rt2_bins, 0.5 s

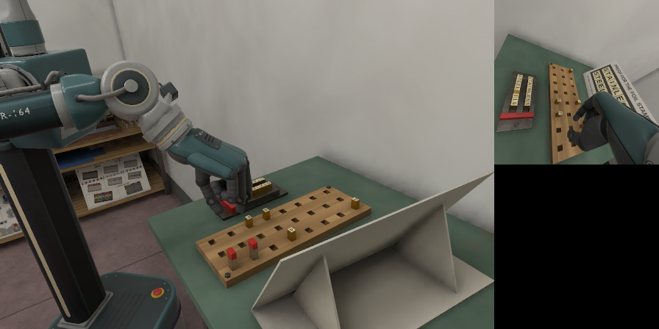R 587 -256 75, 2 0 -100, 98 17 2, 8, tips 15 30 124, 15 64 126, 7 44 74, -10 40 66, -21 39 59. Camera 738 -672 353, -24 87 -43, 97 23 -9

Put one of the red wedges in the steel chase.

0 138 95 127 127 130 200 233 128 128 128 128 128 128 128 128 128 128 128 128 128 128 128
